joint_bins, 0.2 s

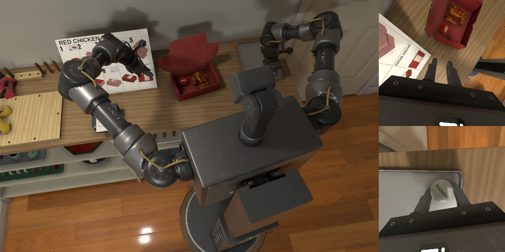R joints 94 39 -126 88 -70 -8 50, 528 -438 26, 0 -31 -95, -100 -1 0, 50. L joints 108 30 -126 83 -39 34 -105, 616 187 181, 0 -46 -89, -98 -17 9, 24. Torso joints 801. Base. Camera -205 249 1226, 43 -13 -90, -33 -94 -3

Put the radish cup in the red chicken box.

149 132 123 144 122 136 126 110 130 129 128 130 127 128 129 56 124 128 128 128
